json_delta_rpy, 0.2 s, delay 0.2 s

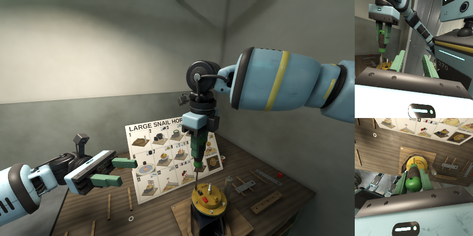R 539 -64 251, 2 1 -100, 76 -65 1, 32. L 454 124 248, -30 -93 20, -95 30 0, 46. Base. Camera 218 0 469, 94 0 -34, 0 -100 0

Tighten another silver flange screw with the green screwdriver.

{"right": {"rotation": {"roll": 0.1, "pitch": 0.0, "yaw": -1.4}, "grip": 0.00}}
